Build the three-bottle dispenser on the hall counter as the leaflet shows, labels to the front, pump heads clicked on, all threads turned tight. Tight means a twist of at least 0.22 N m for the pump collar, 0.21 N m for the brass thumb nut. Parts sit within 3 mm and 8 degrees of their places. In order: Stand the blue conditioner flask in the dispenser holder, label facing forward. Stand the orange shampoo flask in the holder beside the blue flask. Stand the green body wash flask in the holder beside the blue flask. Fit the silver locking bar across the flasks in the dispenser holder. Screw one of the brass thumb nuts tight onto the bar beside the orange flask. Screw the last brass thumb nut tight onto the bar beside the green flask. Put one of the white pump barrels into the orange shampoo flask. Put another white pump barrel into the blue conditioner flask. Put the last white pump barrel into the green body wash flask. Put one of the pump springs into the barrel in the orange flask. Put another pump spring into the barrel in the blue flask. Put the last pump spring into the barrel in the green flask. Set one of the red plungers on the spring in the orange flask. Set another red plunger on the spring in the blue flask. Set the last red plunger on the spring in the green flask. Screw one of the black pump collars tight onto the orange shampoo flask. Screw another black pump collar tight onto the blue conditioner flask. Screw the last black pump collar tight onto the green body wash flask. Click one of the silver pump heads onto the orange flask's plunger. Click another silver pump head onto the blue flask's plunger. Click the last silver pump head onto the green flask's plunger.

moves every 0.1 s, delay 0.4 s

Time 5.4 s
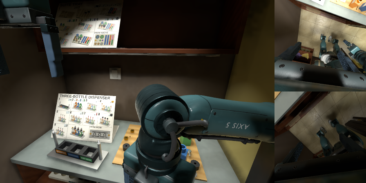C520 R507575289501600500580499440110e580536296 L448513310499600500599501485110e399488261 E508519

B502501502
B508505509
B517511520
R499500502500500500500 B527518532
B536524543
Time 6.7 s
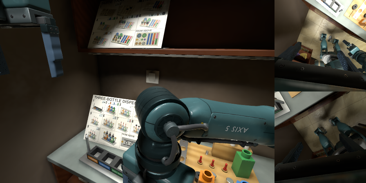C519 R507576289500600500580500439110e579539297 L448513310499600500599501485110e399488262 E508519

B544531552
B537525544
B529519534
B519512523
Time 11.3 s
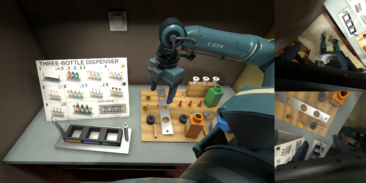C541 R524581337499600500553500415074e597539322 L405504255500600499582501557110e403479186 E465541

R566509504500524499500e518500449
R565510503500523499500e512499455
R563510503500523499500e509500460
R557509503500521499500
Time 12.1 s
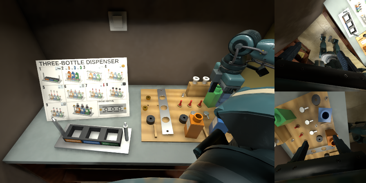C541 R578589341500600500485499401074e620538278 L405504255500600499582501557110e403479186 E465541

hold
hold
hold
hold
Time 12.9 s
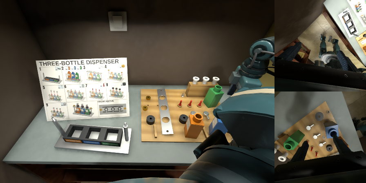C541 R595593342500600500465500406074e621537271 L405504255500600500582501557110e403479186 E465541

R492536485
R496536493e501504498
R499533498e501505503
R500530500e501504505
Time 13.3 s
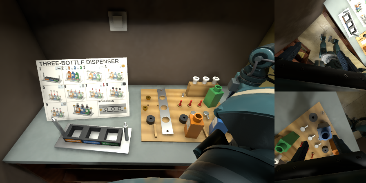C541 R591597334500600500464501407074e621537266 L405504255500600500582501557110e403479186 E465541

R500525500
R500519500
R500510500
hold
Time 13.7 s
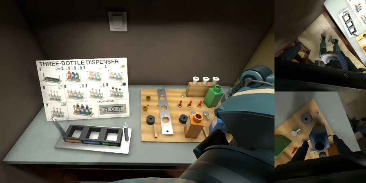C541 R589612331499600500464500407074e621539264 L405504255500600500582501557110e403479186 E465541

R500500500
R500500500500500500471
hold
hold
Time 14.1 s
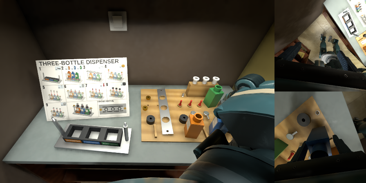C541 R589618331499600500464500407074e621539267 L405504255500600500582501557110e403479186 E465541

hold
hold
hold
hold
hold
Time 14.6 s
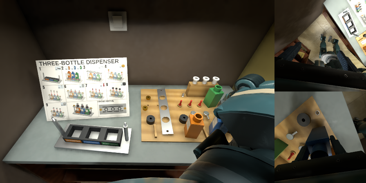C541 R589618331499600500464500407050e621539267 L405504255500600499582501557110e403479186 E465541

R500484500
R499467501e500497490
R493449502500498500500e500498492 Le500500499
R485440503500495500500e500498500 Le500500500
R475438505500490500500e499497513
R465441506500487500500e499498526 Le501499500
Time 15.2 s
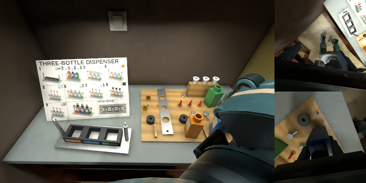C541 R589616331499600500464500407050e621539266 L405504255500600499582501557110e403479186 E465541

R453453508500482500500e497499541
R442465510500478500500e493500555
R434481512500475500500e486502567
R431492511500474500500
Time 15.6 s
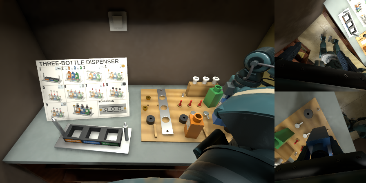C541 R584593332499600501471501404050e621538266 L405504255500600499582501557110e403479186 E465541

R429498508500473500500
R430501503500473501500
R430501499500473501500
R429501496500473501500
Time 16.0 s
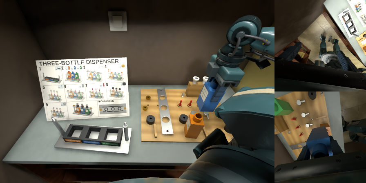C541 R558578336500600501505501400050e615538295 L405504255499600499582501557110e403479186 E465541

R430501493500473500500
R430501490500473500500e437501548 Le500500500
R431500489500473500500
R431500489500473501500
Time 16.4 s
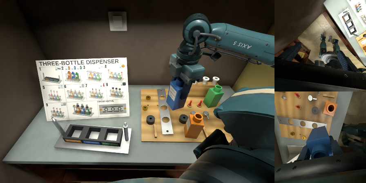C541 R533578337499600501538501407050e603538315 L405504255499600500582501557110e403479185 E465541

R431501489500474501500
R430501489500474501500
R431500489500474500500
R433500490501474500500e433495502
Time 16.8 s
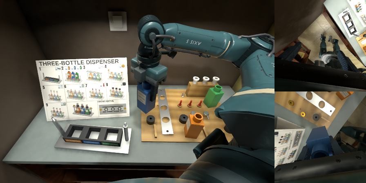C541 R504578334500600500570500429050e578539336 L405504255499600499582501557110e403479185 E465541

R440501491501477501500
R449503493501480501500
R465507495500486501500
R478509497500491500500
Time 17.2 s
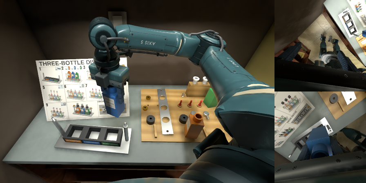C541 R472578328500600500593500464050e540539343 L405504255499600499582501557110e403479185 E465541

R490507500
hold
R500500501500500501500
hold
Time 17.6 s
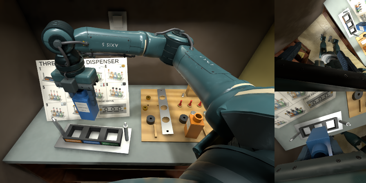C541 R454579325500600501599501488050e527539342 L405504255500600499582501557110e403479186 E465541

hold
R501510497
R502522494
R502533495
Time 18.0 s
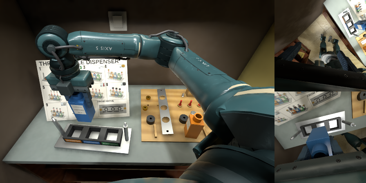C541 R451581325499600501600501491050e524540341 L405504255500600499582501557110e403479186 E465541

R501538498
R500538500
R500534500
R500526500
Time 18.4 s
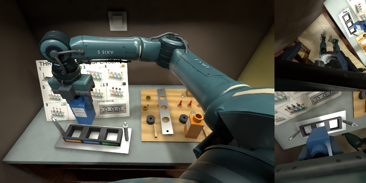C541 R451586324499600501600501491050e525542341 L405504255500600499582501557110e403479186 E465541

R501519500
R500510500
R500503500
hold
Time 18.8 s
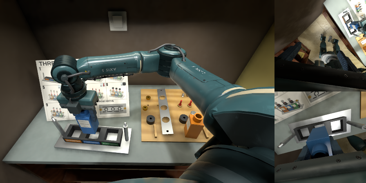C541 R452602323499600501600501491050e526550341 L405504255500600499582501557110e403479185 E465541

hold
hold
R500501500
R499503501
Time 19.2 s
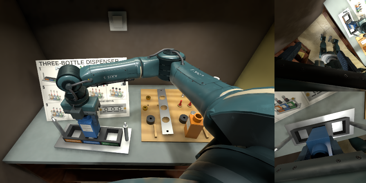C541 R452606323499600501600501491050e526552341 L405504255500600499582501557110e403479185 E465541

R499504501
R499504500
R500504500
R500504500
R500504500
R500505500
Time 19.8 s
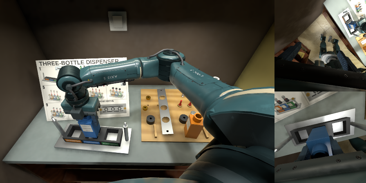C541 R451607324499600501600501491050e526552340 L405504255500600499582501557110e403479185 E465541

R500505500
R500506500
R500506500
R500506500
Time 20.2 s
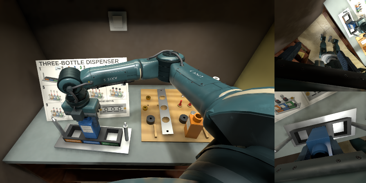C541 R451609324499600501600501491050e526553340 L405504255500600499582501557110e403479186 E465541

R500505500
R500505500
R500506500
R500506500
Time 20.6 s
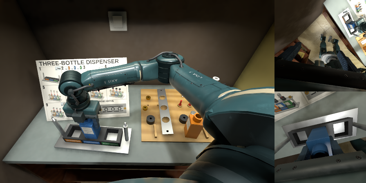C541 R451611324499600501600501491050e526554340 L405504255500600499582501557110e403479186 E465541

R500506499
R500506499
R500506500
R500505501
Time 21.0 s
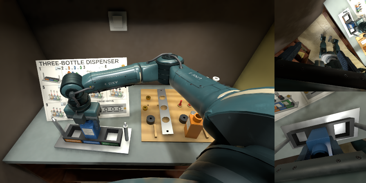C541 R451614324499600501600501491050e526555340 L405504255500600499582501557110e403479185 E465541

R500505500
R500506500
R500500500
hold
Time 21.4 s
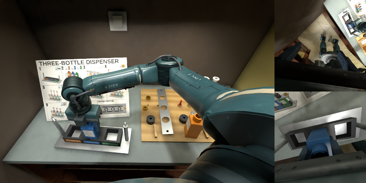C541 R451616323499600501600501491050e526556340 L405504255500600499582501557110e403479186 E465541

hold
hold
hold
hold
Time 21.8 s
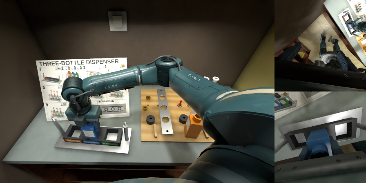C541 R451616323499600501600501491050e526557340 L405504255500600500582501557110e403479186 E465541

R501500500500500500514
hold
hold
hold
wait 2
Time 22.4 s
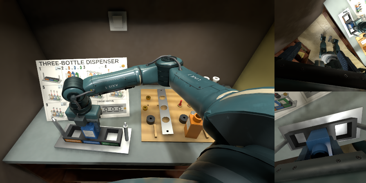C541 R451616324499600501600501491053e526557340 L405504255500600499582501557110e403479185 E465541

R500485500
R499467500
R499448500
R504442501499502500500
R522452504499510500500
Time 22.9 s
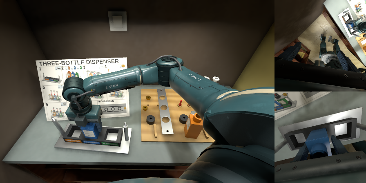C541 R452616323499600501600501491064e526556340 L405504255500600499582501557110e403479186 E465541

R543470508500519500510
R560488510500525500500
R567499511499528500500
R570505511499529499500
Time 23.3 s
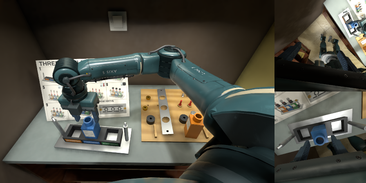C541 R452598324499600500599501490064e526548341 L405504255500600499582501557110e403479186 E465541

R568505511499529499500
R569506511499530499500
R570506511500530499500
R571506511500530499500
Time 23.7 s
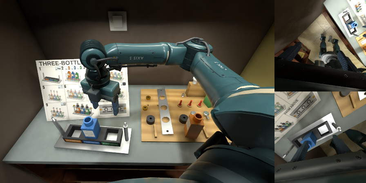C541 R477590328498600500589502454074e555545342 L405504255500600499582501557110e403479185 E465541

R569506511500529500500
R569505511499529500500
R568505511499529499500
R568505512500529499500
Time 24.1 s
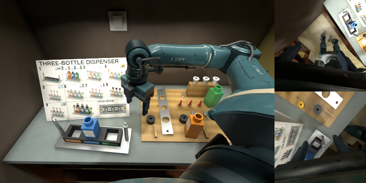C541 R506593333499600500562501422074e585544331 L405504255500600499582501557110e403479185 E465541

R567505511500528499500e537487445
R561504510500525500500
R551504508500522500500
R538506506500516499500
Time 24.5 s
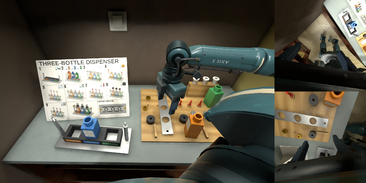C541 R530595337499600500530500404074e603540315 L405504255500600499582501557110e403479186 E465541

R525507504500511499500
R513505503
hold
R500500500
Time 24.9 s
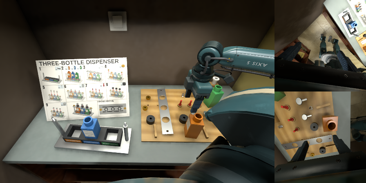C541 R555596341498600500493500400074e615535295 L405504255500600500582501557110e403479186 E465541

hold
hold
hold
R498490492
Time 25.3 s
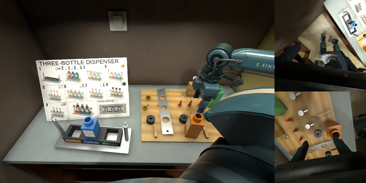C541 R562598342499600500484500401074e617533290 L405504255500600499582501557110e403479186 E465541

R497483482
R495495472
R494516468
R496531477e502499492
R499536490
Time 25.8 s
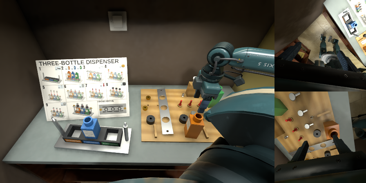C541 R562596340499600500484500401074e617533289 L405504255500600499582501557110e403479185 E465541

R500537498
R500535500
R500528500
R500521500
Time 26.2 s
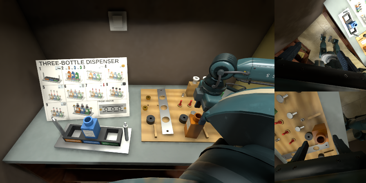C541 R560605330499600500484500401074e618532285 L405504255500600499582501557110e403479186 E465541

R500511500
R500504500
R500500500
R500500500500500500471
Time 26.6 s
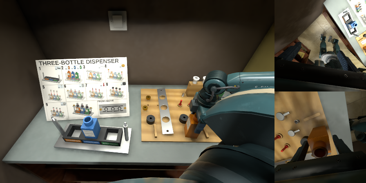C541 R560616330499600500484500401074e617532289 L405504255500600499582501557110e403479186 E465541

hold
hold
hold
hold
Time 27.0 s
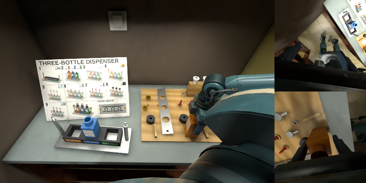C541 R560618330499600500484500401072e617532290 L405504255500600499582501557110e403479186 E465541

hold
hold
hold
R494487503500498500500
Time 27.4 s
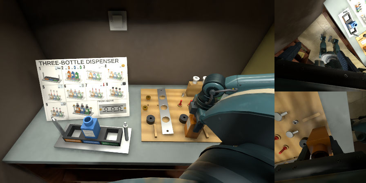C541 R560618330499600500484500401050e617532290 L405504255500600499582501557110e403479186 E465541

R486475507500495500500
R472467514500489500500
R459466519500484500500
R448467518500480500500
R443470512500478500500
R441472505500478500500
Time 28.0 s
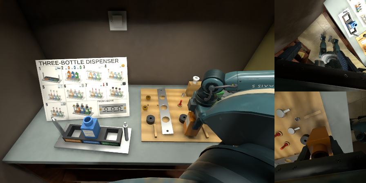C541 R556611332499600500488500401050e616533293 L405504255500600500582501557110e403479186 E465541

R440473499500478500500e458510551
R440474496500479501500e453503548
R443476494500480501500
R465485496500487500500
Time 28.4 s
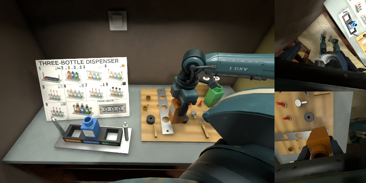C541 R538599337499600500513500401050e608538309 L405504255499600499582501557110e403479186 E465541

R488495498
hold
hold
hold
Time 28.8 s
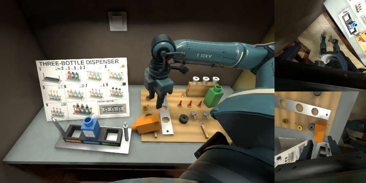C541 R511588336499600500546500411045e586541331 L405504255500600499582501557110e403479185 E465541

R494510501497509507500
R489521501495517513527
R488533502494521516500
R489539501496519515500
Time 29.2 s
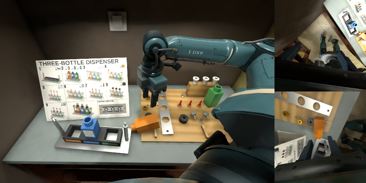C541 R510587336499600500547500412045e586541331 L405504255500600500582501557110e403479185 E465541

R493539501498512510500
R497536500499505505500
R499528500
R500519500
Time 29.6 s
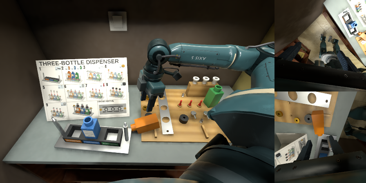C541 R506597336482598495525500403061e592544327 L405504255500600499582501557110e403479185 E465541

R500510500
hold
R500500500
hold
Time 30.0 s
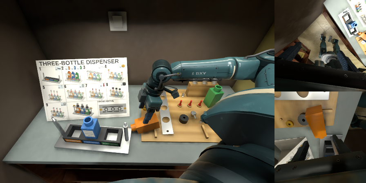C541 R505611336475597495518500402072e592547326 L405504255500600499582501557110e403479185 E465541

hold
R500513501
R500525501501501500500
R500531500
R500529500
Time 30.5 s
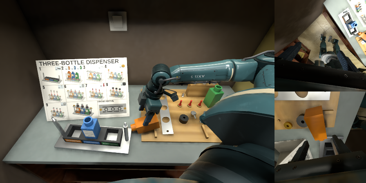C541 R505612336475597495518500402072e592547326 L405504255500600499582501557110e403479185 E465541

R500526500
R500522500
R500513500
R500505500
